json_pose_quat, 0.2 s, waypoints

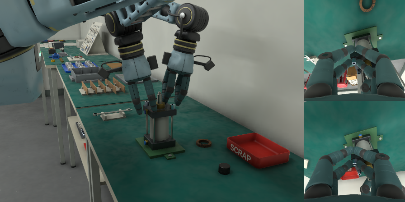R 364 -49 125, 22 -6 -97, 27 96 0, 0, tips 18 -8 128, 19 4 126, -19 11 130, -19 -10 130. L 453 -7 126, -22 7 -97, -28 -96 0, 0, tips 18 9 129, 19 -7 128, -19 -12 131, -19 11 131. Base. Camera 120 -714 359, 35 89 -29, 93 -36 -1
{"right": {"position": [0.364, -0.049, 0.125], "rotation": [0.114, 0.138, 0.984, -0.015], "gripper": 0.000, "thumb": [0.018, -0.008, 0.128], "index": [0.019, 0.004, 0.126], "middle": [-0.019, 0.011, 0.130], "ring": [-0.019, -0.010, 0.130]}, "left": {"position": [0.453, -0.007, 0.126], "rotation": [0.017, -0.984, 0.139, 0.113], "gripper": 0.000, "thumb": [0.018, 0.009, 0.129], "index": [0.019, -0.007, 0.128], "middle": [-0.019, -0.012, 0.131], "ring": [-0.019, 0.011, 0.131]}, "base": [0.000, 0.000, 0.000]}

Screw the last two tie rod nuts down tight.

{"right": {"position": [0.364, -0.049, 0.126], "rotation": [0.113, 0.134, 0.984, -0.016], "gripper": 0.021, "thumb": [0.018, -0.020, 0.132], "index": [0.019, 0.020, 0.131], "middle": [-0.019, 0.017, 0.131], "ring": [-0.019, -0.017, 0.131]}, "left": {"rotation": [0.016, -0.985, 0.135, 0.111], "gripper": 0.019, "thumb": [0.018, 0.017, 0.130], "index": [0.019, -0.017, 0.131], "middle": [-0.019, -0.016, 0.131], "ring": [-0.019, 0.017, 0.131]}}
